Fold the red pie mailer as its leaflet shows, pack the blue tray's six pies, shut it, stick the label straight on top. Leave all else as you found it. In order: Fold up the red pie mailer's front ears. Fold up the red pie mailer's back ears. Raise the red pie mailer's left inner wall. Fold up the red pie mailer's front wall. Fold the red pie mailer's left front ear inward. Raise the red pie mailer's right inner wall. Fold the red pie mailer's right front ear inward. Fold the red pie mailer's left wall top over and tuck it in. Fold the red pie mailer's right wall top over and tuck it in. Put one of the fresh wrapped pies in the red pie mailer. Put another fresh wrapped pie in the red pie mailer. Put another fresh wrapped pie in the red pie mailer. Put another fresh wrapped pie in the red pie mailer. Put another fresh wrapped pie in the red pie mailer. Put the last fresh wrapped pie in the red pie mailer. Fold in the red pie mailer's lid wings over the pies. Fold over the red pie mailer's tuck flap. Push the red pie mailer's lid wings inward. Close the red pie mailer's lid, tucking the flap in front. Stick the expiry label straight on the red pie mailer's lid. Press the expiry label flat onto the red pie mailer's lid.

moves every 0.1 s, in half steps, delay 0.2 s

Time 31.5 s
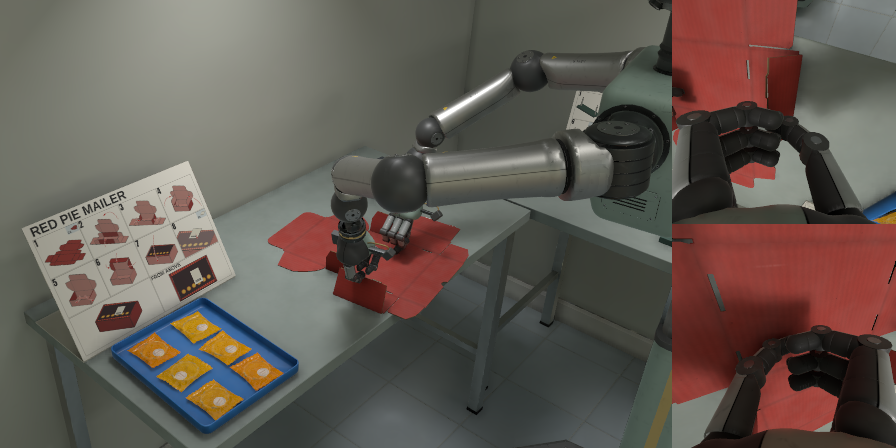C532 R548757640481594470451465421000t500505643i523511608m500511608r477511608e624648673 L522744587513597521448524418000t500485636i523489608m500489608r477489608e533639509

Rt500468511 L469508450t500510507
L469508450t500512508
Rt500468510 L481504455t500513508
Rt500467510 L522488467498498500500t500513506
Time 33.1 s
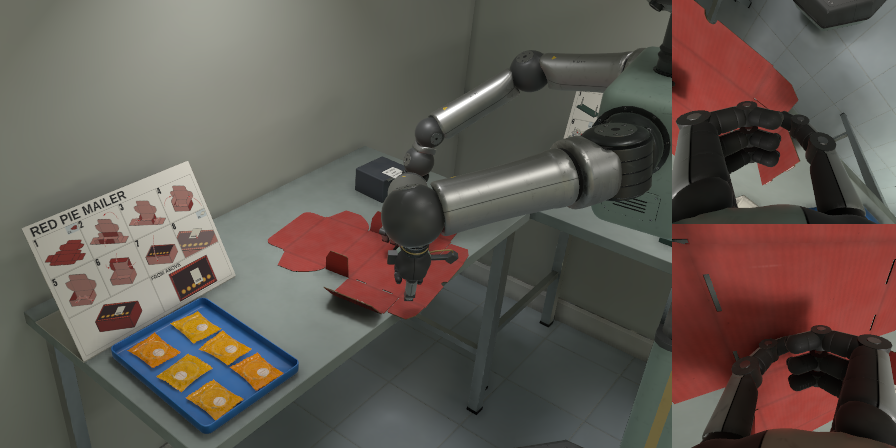C532 R547756640481594471451465420000t500502643i523511608m500511608r477511608e624648672 L550743575501597525497525403000t500500645i523489608m500489608r477489608e536643490

L558524533500470500500
L556538545500478500500e500540576
L553546557500484500500e503542588
L541542554500490500500
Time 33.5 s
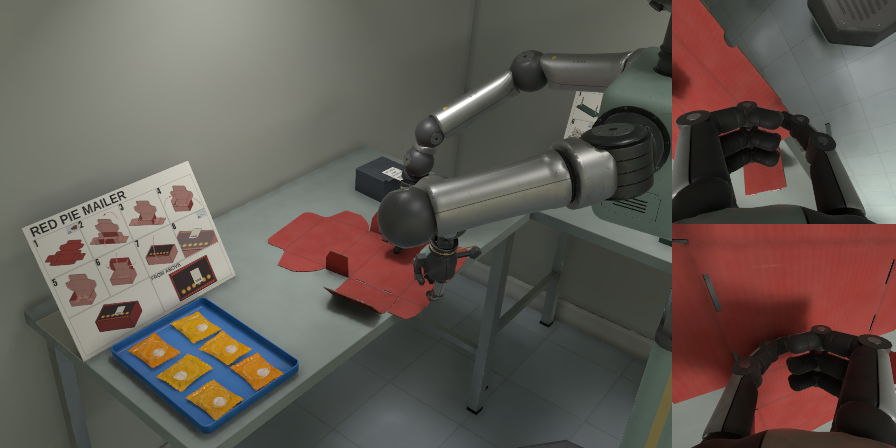C532 R547756640481594471451465420000t500501643i523511608m500511608r477511608e624648672 L565747581494597525523526406000t500500645i523489608m500489608r477489608e536649499

L528532540500494500500
L515516521
L504504506
hold
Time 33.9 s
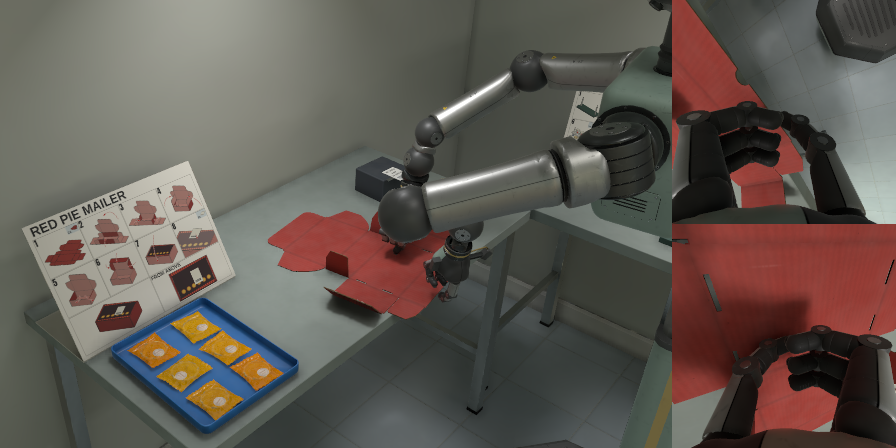C532 R547756640481593470451465421000t500502643i523511608m500511608r477511608e624648672 L573755591492597524529525408000t500500645i523489608m500489608r477489608e537658515

hold
hold
Rt500467510
L496502502
L496504502
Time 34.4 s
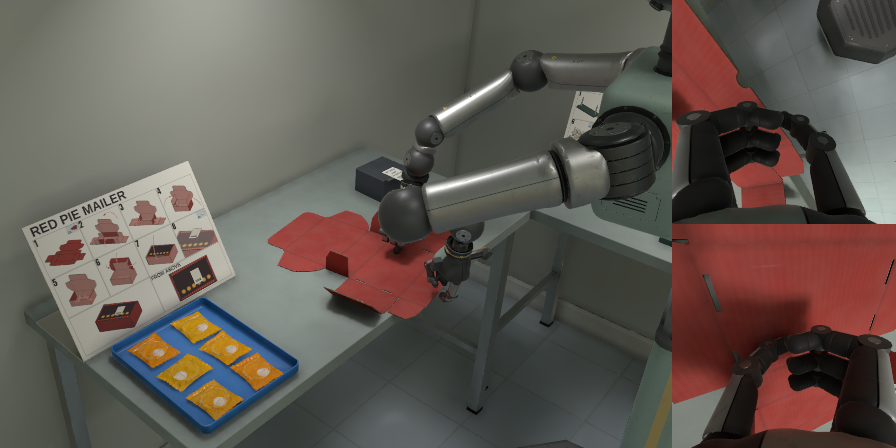C532 R547756640481594470451465420000t500501643i523511608m500511608r477511608e624648672 L573755591492597525529526408000t500500645i523489608m500489608r477489608e537658516

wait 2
Rt500466511
L500502502
L496514502
L492528502
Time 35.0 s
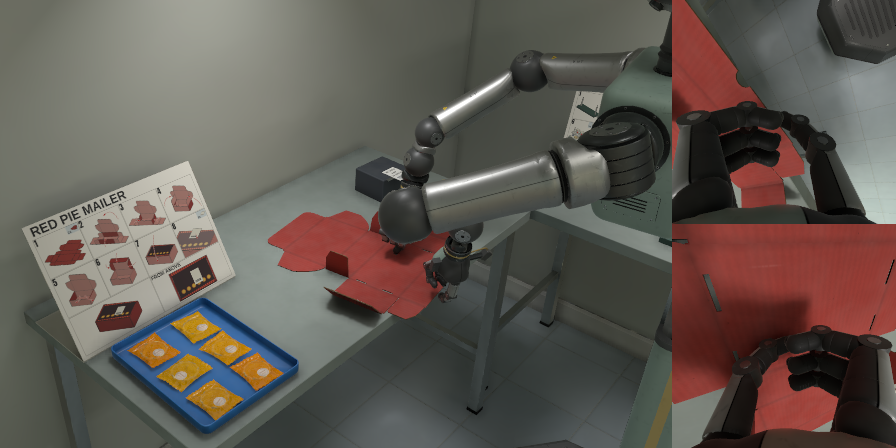C532 R547756640481594470451465420000t500502643i523511608m500511608r477511608e624648672 L573756591492597525529526408000t500500645i523489608m500489608r477489608e537658516

L492534504
L489532509
L475520525500508500500
L462504538500516500500e495484520
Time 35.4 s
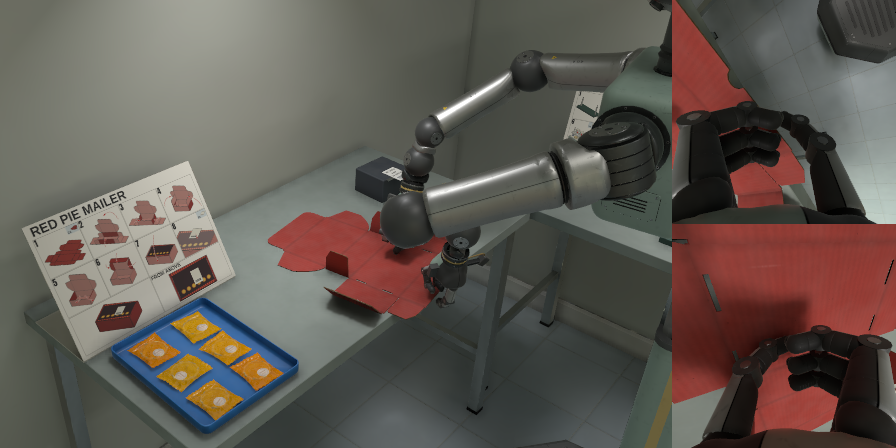C532 R547756640481594470451465420000t500501644i523511608m500511608r477511608e624648672 L572760592492597525529526408000t500500645i523489608m500489608r477489608e538661516

L468480528500520500500
L485462509500520500500
L486450503502520500500
L480448505500522500500t500497499
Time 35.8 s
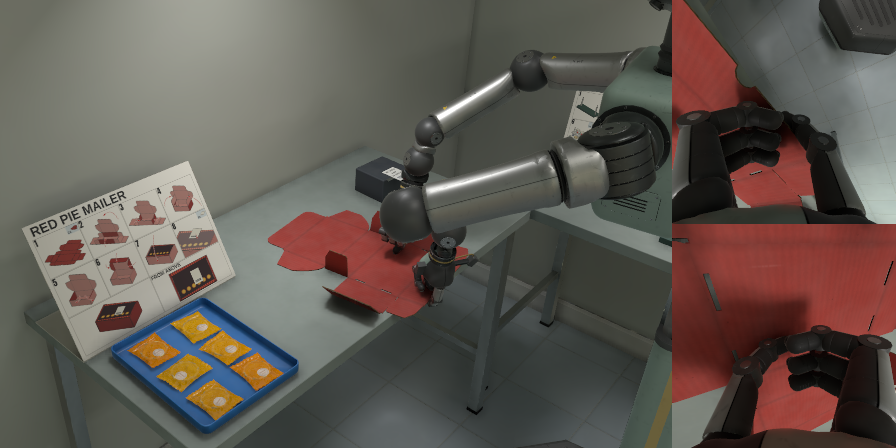C532 R547756640480593470451464421000t500501644i523511608m500511608r477511608e624648672 L566762597495597525520525405000t500502646i523489608m500489608r477489608e538659518

Rt500467510 L469448510500522500500t500496498
L461452516500524500500
L453464519500524500500t500496498
L449474521500522500500e493470510
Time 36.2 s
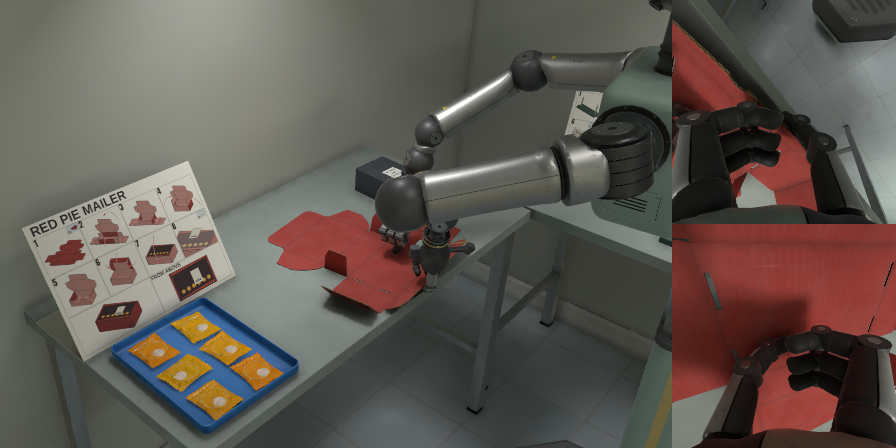C532 R547756640480593471451464421000t500501644i523511608m500511608r477511608e624648672 L563751598499597526505526404000t500501646i523489608m500489608r477489608e535652516

L444484525500522500500e495474514
Rt500468510 L446496525500522500500
L452506525500520500500
L461512522500516502500
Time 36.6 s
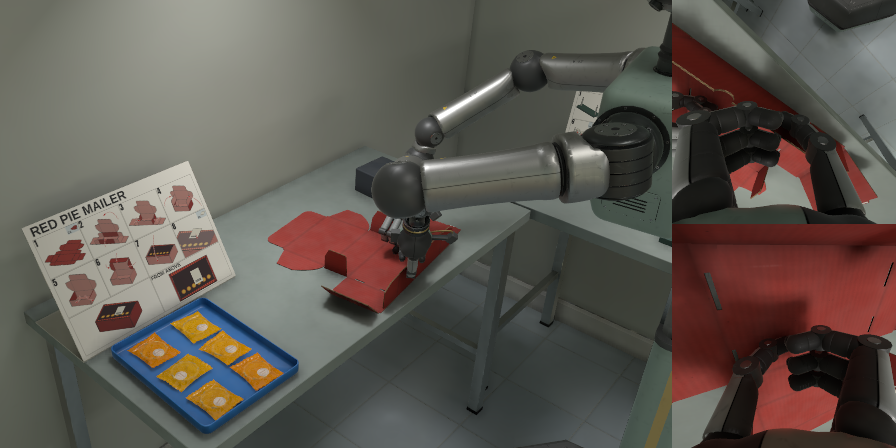C532 R547756640480593471451465421000t500501644i523511608m500511608r477511608e624648672 L553746602504597526488526404000t500500645i523489608m500489608r477489608e534646517

L469514518500512502500
L481514513500510500500
Rt500469509 L490510507
L494504504t500500501
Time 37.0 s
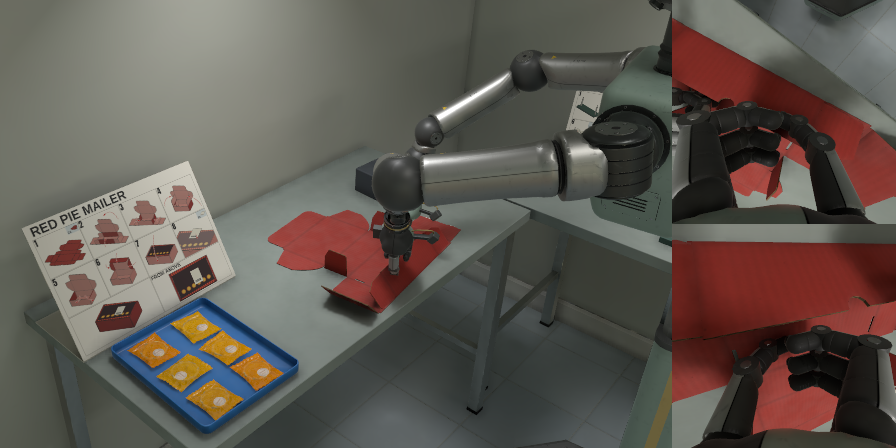C532 R547756640480593471451465421000t500501644i523511608m500511608r477511608e624648672 L545748606507597525476526406000t500498644i523489608m500489608r477489608e534646521

L503498482498494502500
Rt500469510 L513490455496490502500t500501501
L520486437494488502500t500503502
L520484435494486502500t500503502e496486458
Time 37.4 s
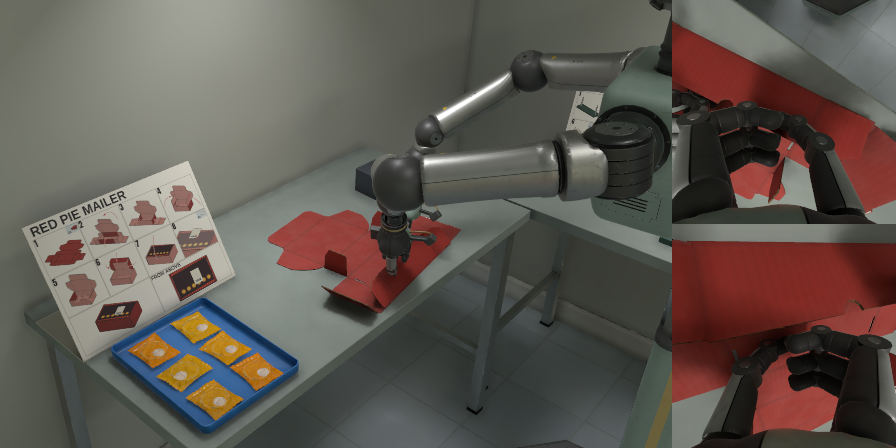C532 R547756640480594471451465421000t500501643i523511608m500511608r477511608e624648672 L545749606508597525473526407000t500497643i523489608m500489608r477489608e534646521

L518492435494488502500t500504502e498488458
L514498435494490502500e501494454
Rt500467511 L510504432494492500500t500502500e503496452
L508506436494492500500t500500499
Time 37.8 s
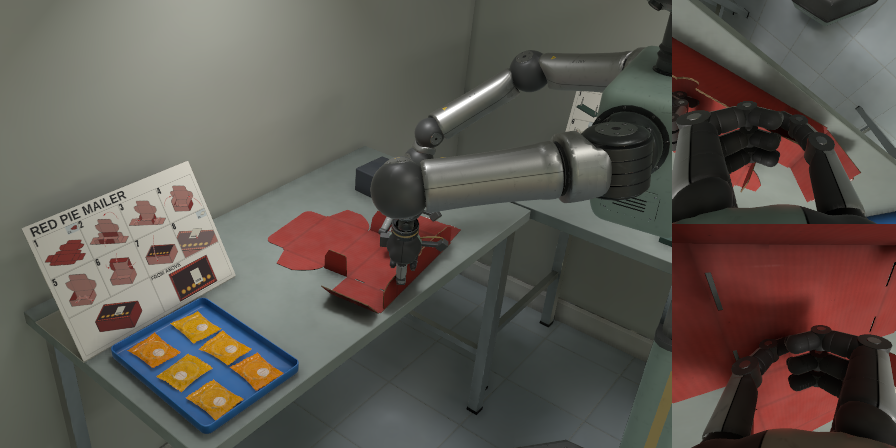C532 R547757640480594471451465421000t500502642i523511608m500511608r477511608e624648672 L548746591504598521482521404000t500499645i523489608m500489608r477489608e533643510

L504504462
hold
Rt500467511 L500502502498500500500
hold
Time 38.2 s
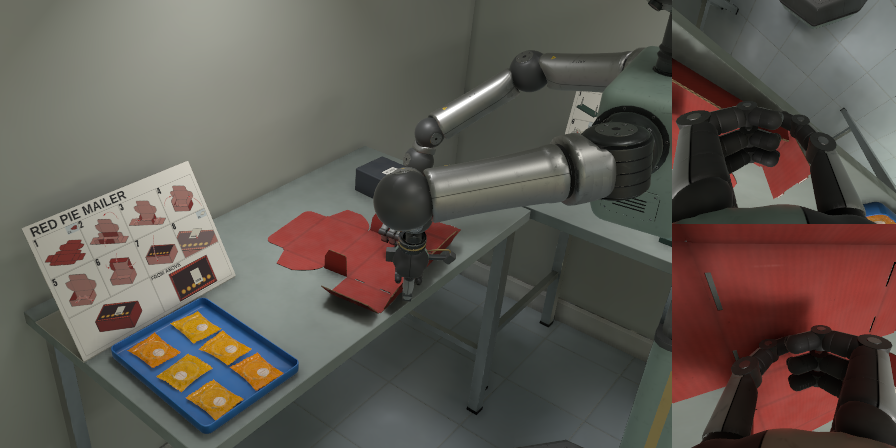C532 R547757640480594471451465421000t500502642i523511608m500511608r477511608e624648672 L550746579502598518487518402000t500500645i523489608m500489608r477489608e534643501

L496500504
L467502518500502500500
Rt500466511 L436502536500506500500
Rt500466511 L431502552500514500500
